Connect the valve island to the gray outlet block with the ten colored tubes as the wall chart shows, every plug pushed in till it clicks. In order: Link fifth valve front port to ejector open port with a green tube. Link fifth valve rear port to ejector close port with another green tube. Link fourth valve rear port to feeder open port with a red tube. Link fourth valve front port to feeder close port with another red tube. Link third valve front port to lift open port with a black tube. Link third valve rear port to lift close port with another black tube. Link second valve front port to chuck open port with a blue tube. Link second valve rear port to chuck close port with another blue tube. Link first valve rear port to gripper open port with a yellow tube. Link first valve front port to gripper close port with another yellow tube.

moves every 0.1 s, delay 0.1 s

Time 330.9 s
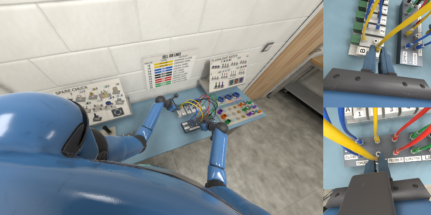C555 R576696351478581554592499539011e562651244 L539690382567571522532500405013e468647295 E522555

L507515503500500500500
R500500500500500500500
L500499499
R499499499
hold
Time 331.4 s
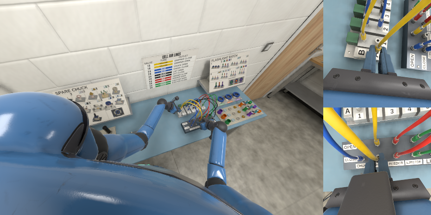C555 R575697352477581554592500540011e562651245 L541698383567571522532499405013e470646298 E522555

hold
hold
R500501502 L504500502
R499503503 L509501503
R499505504501500500500 L515503504
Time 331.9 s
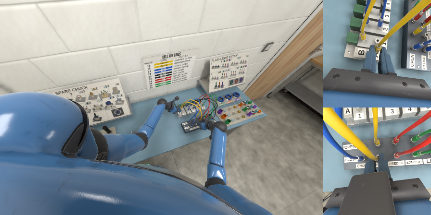C555 R575697352477581554592500540011e563651245 L542698384567571522532499405013e470646298 E522555

R500506504 L518505505
R500505502 L515505505
R500504501 L508505503
L504503501
L501503499
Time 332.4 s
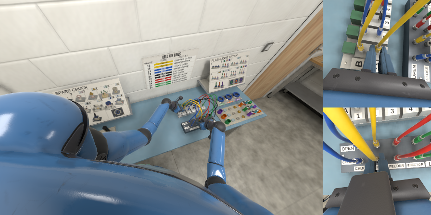C555 R575700354477581554592499540011e563651246 L549700386567571522532499405013e474643303 E522555

R499502499 L500504499
R499505499 L500506500
R500507500 L500507500
R500509500 L500509500
R500512501 L500512501
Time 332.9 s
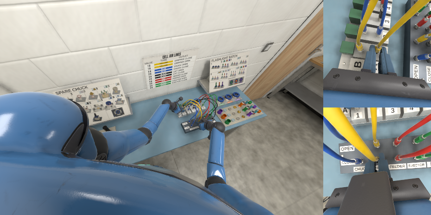C555 R575701355477580555592499540011e563651247 L550702387568570522532499405013e475642305 E522555

R500514501 L500513501500500501500
L501513501
R500510501
hold
hold
